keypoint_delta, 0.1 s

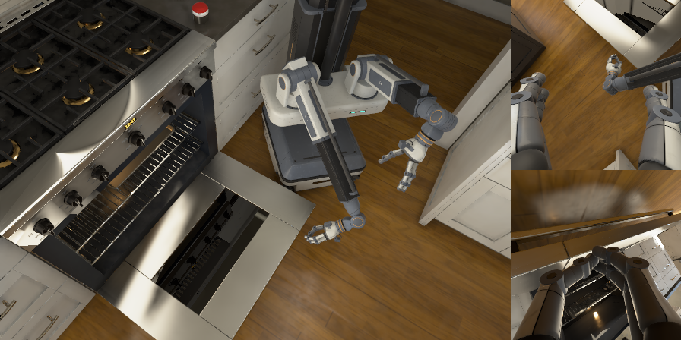R 308 1561 582, -83 53 -14, -9 -39 -92, 0, tips 0 -5 144, 12 3 146, -12 4 146. L 535 1070 646, -45 82 -36, -20 30 93, 126, tips 0 75 145, 12 -74 147, -12 -74 147. Camera 1805, 3 85 52, 100 -4 0

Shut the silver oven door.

R500515500501501503500498495t500501500i500499499m500499499 L500515500
